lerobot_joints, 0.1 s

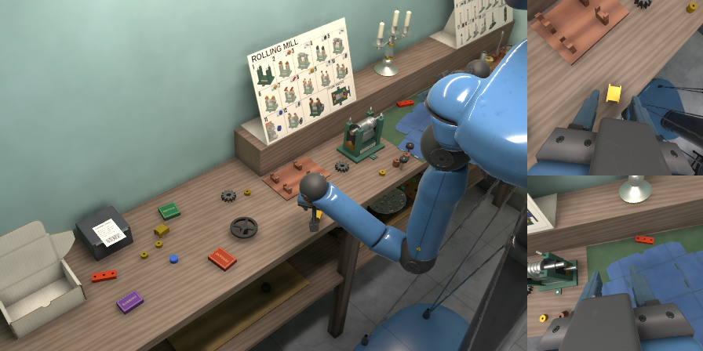R joints 30 3 130 20 -94 -21, 507 -370 176, 68 0 -73, 1 -100 0, 50. L joints 24 -7 124 32 -107 -66, 415 238 66, 30 -43 -85, -82 -57 0, 54. Torso joints 696. Base. Camera -368 1095 1224, 57 -47 -67, -63 -78 1
{"right_j1.pos": 29.6, "right_j2.pos": 3.3, "right_j3.pos": 129.7, "right_j4.pos": 20.0, "right_j5.pos": -93.8, "right_j6.pos": -21.4, "right_grip.pos": 54, "left_j1.pos": 23.6, "left_j2.pos": -6.9, "left_j3.pos": 123.9, "left_j4.pos": 32.4, "left_j5.pos": -107.3, "left_j6.pos": -66.2, "left_grip.pos": 58, "t1.pos": 695.5, "forward.pos": 0.0, "left.pos": 0.0, "turn_left.pos": 0.0}

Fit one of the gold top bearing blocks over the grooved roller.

{"right_j1.pos": 29.6, "right_j2.pos": 3.4, "right_j3.pos": 129.7, "right_j4.pos": 20.0, "right_j5.pos": -93.8, "right_j6.pos": -21.4, "right_grip.pos": 54, "left_j1.pos": 22.9, "left_j2.pos": -7.5, "left_j3.pos": 121.6, "left_j4.pos": 31.8, "left_j5.pos": -104.5, "left_j6.pos": -67.1, "left_grip.pos": 58, "t1.pos": 695.5, "forward.pos": 0.0, "left.pos": -0.1, "turn_left.pos": 0.0}
